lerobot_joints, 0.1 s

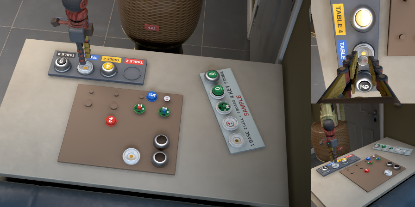R joints 25 12 41 98 0 29 -120, 473 -205 81, -1 0 -100, 100 8 -1, 22. Torso joints 252. Base. Camera 1612 243 1426, -59 -9 -80, -18 98 2
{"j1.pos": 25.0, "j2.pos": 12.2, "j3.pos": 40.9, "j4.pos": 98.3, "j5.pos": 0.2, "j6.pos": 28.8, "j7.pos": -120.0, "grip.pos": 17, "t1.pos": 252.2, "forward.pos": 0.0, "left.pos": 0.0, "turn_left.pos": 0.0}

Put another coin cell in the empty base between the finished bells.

{"j1.pos": 24.8, "j2.pos": 12.2, "j3.pos": 40.9, "j4.pos": 98.3, "j5.pos": 0.2, "j6.pos": 28.8, "j7.pos": -119.8, "grip.pos": 12, "t1.pos": 252.2, "forward.pos": 0.2, "left.pos": 0.0, "turn_left.pos": 0.0}
